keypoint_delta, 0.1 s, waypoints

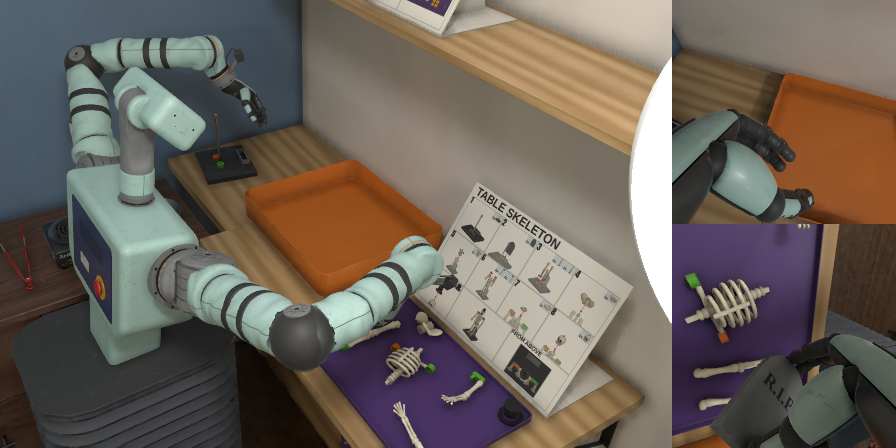R 117 896 1027, 3 54 84, -50 73 -46, 81, tips 13 -11 103, 18 89 104, 3 88 105. L -177 760 1531, 44 68 -59, -35 -48 -80, 29, tips 13 -19 104, 18 -60 105, 4 -60 105. Base. Camera 1059, 1 57 82, 100 -2 0

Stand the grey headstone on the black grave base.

R463504553501461502499457541t499519503i500485504m500490501 L501499501496500497500503504t500500500i500499500m500500500 B500500500
